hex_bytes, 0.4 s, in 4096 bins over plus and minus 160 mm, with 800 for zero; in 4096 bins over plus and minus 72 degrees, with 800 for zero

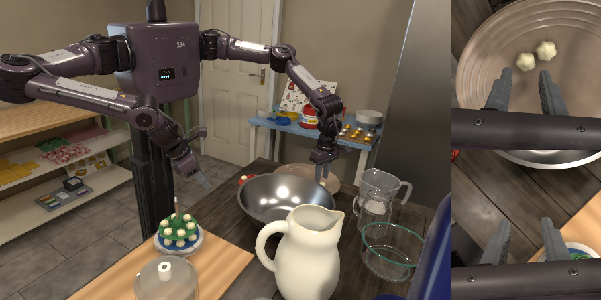R -62 464 755, 51 85 13, 24 0 -97, 35. L 373 574 972, 0 100 0, -87 0 -48, 30. Base. Camera 618, 0 43 90, 100 0 0

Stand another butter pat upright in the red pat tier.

800800800800800800AEF80B7FC8E3800800800BA3800800800
